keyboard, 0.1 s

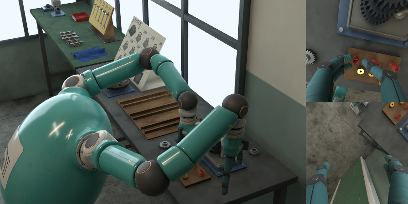R 203 844 1061, 0 100 1, 37 -1 93, 126, tips 0 -75 146, 12 74 147, -12 74 147. L 99 1024 1421, 0 100 0, 55 0 -83, 22, tips 0 20 146, 12 -19 146, -12 -19 146. Base. Camera 1070, -2 49 87, 100 4 0

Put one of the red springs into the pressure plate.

L> f2
